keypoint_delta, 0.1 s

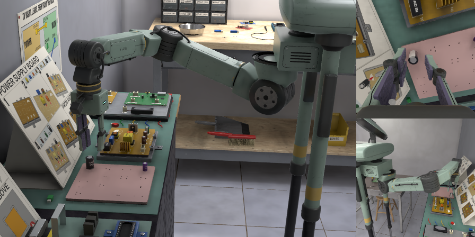R -218 590 1296, 2 100 1, 95 -2 -32, 34. Base. Camera 669, 1 37 93, 100 -2 0

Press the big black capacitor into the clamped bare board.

R493507491498500500498500500 B500500500
